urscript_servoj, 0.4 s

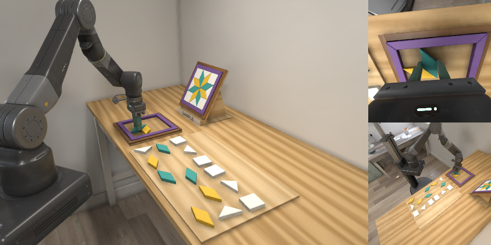R joints -7 59 74 0 46 44, 636 9 34, 0 0 -100, 60 80 0, 37. Torso joints 502. Base. Camera -387 -709 584, 83 39 -40, 41 -91 -4
servoj([-0.1298, 1.0366, 1.2994, -0.0029, 0.8024, 0.7722])
rq_move(169)
set_torso([0.502])
set_base([0.000, 0.000, 0.0000])

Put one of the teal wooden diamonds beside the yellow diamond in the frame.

servoj([-0.1284, 1.0422, 1.3021, -0.0026, 0.7948, 0.7708])
rq_move(191)
set_base([0.000, 0.000, 0.0001])
